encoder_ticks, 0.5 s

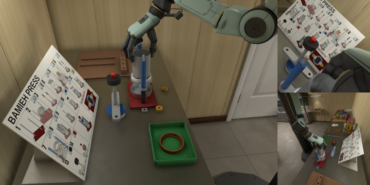R joints 37 20 82 33 -86 -63, 592 -236 985, 0 0 -100, 88 48 0, 68, tips 20 13 149, 31 100 150, 8 100 150, -13 52 67. Torso joints 833. Camera 484 564 1408, 12 -79 -61, -99 -14 -1
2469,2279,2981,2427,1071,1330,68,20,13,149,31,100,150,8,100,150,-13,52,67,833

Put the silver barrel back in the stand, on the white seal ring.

2465,2254,3003,2404,1114,1396,53,22,51,141,29,81,148,7,80,145,-13,51,67,833
